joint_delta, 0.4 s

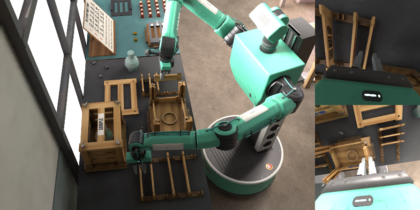R joints 132 34 -119 107 -66 77 79, 553 -152 255, 13 -4 -99, -27 -96 0, 8. L joints 96 16 -108 41 98 -84 -81, 818 239 91, 4 13 -99, 97 -26 1, 30. Torso joints 542. Base. Camera 980 956 1472, -21 -60 -77, -93 36 -2

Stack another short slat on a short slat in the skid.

R477500488515472474515492 L500500500501500500500500 B500500500
